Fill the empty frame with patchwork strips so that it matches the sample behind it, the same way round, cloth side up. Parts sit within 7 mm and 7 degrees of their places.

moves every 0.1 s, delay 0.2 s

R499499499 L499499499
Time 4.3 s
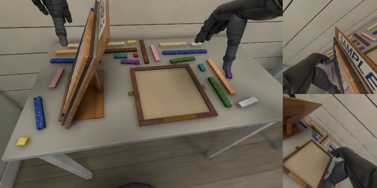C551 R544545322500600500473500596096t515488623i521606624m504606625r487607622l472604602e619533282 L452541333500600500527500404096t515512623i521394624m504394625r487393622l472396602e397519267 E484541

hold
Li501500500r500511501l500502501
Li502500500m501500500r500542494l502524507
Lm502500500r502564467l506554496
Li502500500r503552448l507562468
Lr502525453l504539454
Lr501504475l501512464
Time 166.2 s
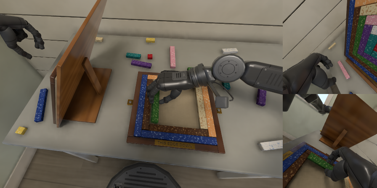C557 R510599309465593495407466515018t515530624i524563625m506564625r490543556l478541551e616554271 L408570340500600501472501404035t515478625i524428626m506428626r490460566l479462559e364553255 E506547

R501504497507501499500
R501504497507500499500
R500502497
hold
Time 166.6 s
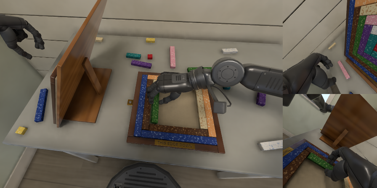C557 R510601308466594504407466512018t515530624i524563625m506564625r490543556l478541551e617554270 L408570340500600500472501404035t515478625i524428626m506428626r490460566l479462559e364553255 E506547

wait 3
Rt501506498i500497499m500498499
R501498499t499500500i500499500m500499500
Rt500499500i500501500m500501500
R500498499t500499500i500502500m500502500
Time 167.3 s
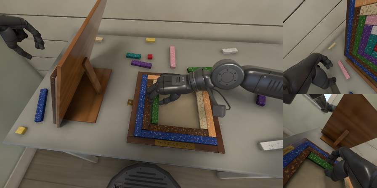C557 R509601308466594504407466512019t515530624i524563625m506564625r490543556l478541551e617554270 L408570340500600500472501404035t515478625i524428626m506428626r490460566l479462559e364553255 E506547

R497498499t500498500i500503500m500503500
R494498500t500497500i500503500m500503500
R493499500t500494500i500506500m500505500r500498504l500500502
R494500500l500499503
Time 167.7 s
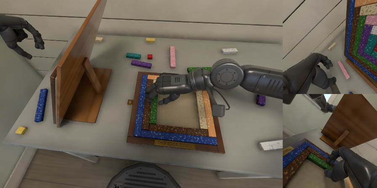C557 R508601308466594504407466512025t515526624i524567625m506567625r490543556l478541551e616553271 L408570340500600500472501404035t515478625i524428626m506428626r490460566l479462559e364553255 E506547

Rm500503500r500498507l501498506
Rr500500504l500499504
R502498499m500501500r500500504
R503496499r500500502l500500502
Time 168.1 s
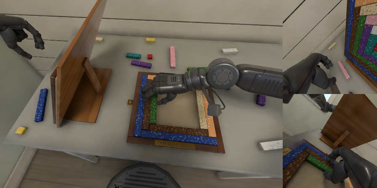C557 R506601308466594504407466512034t515522624i524571625m506571625r490541562l478540556e615553273 L408570340500600500472501404035t515478625i524428626m506428626r490460566l479462559e364553255 E506547

R503488499t501500500r500500502
R504479500500502500500r500500502e504486497
R511473505500508499500l501500502e508476492
R520473512500515497500r500499501
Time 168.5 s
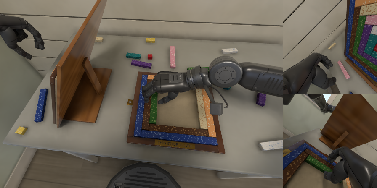C557 R507597309466594504407466513034t515522624i524571625m506571625r490541564l478540558e616551272 L408570340500600500472500404035t515478625i524428626m506428626r490460566l479462559e364553255 E506547

R531481521499523494500r500499501
R538491526497528493500
R541497529496531494500
R541498529496531494500
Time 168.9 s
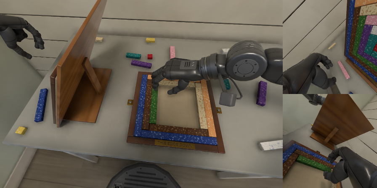C557 R521589318476596511414474545034t515522624i524571625m506571625r490540566l479540559e620539266 L408570340500600501472501404035t515478625i524428626m506428626r490460566l479462559e364553255 E506547

R542498530496532494500
R542497530495532494500
R542497530494532494500e499493500
R541497531494532495500e495491505
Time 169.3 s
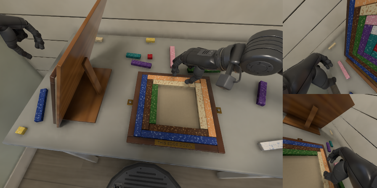C557 R536589329488598513437482576034t515522624i524571625m506571625r490540566l479540559e622535261 L408570340500600500472501404035t515478625i524428626m506428626r490460566l479462559e364553255 E506547

R541499531493532496500e494490507
R541499530493531497500
R537501526494527497500
R530502522495523498500
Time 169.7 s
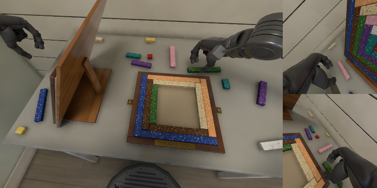C557 R553588342497600506475493597034t515522624i524571625m506571625r490540566l479540559e620532263 L408570340500600500472501404035t515478625i524428626m506428626r490460566l479462559e364553255 E506547

R521505515496516499500
R513507508497510500500
R506505503
hold
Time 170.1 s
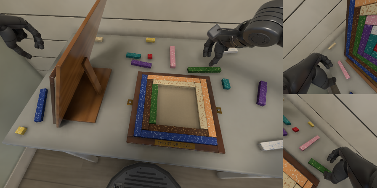C557 R563590348499600500500500600034t515522624i524571625m506571625r490540566l479540559e618532266 L408570339500600500472501404035t515478625i524428626m506428626r490460566l479462559e364553255 E506547

hold
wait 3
R500500498
hold
hold
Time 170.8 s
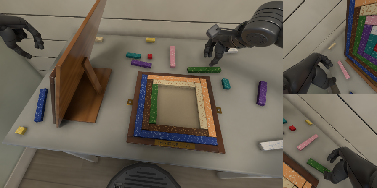C557 R563591349500600500501500600034t515522624i524571625m506571625r490540566l479540559e618532267 L408570339500600500472501404035t515478625i524428626m506428626r490460566l479462559e364553255 E506547

hold
R501506500t500499500i500501500m500501500
R501514500
R501522500
R500524501500500499500e498508505
